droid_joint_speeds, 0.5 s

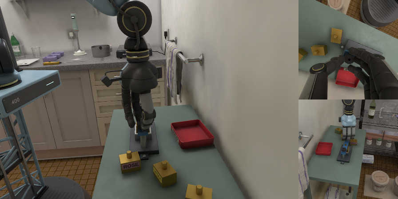R joints 43 34 40 107 -29 49 -111, 674 -131 110, 0 0 -100, -55 83 0, 25, tips 0 -22 176, 30 9 174, 0 26 179, -30 9 174. Torso joints 478. Camera 819 -663 403, -21 90 -38, 98 20 -5

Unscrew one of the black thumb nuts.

[0.24, 0.17, 0.39, -0.01, -0.33, 0.15, -1.51, 0.93, 0.000, 0.000, 0.000, 0.000, 0.000, 0.000, 0.000, 0.000, 0.000, 0.000, 0.000, 0.000, 0.000]
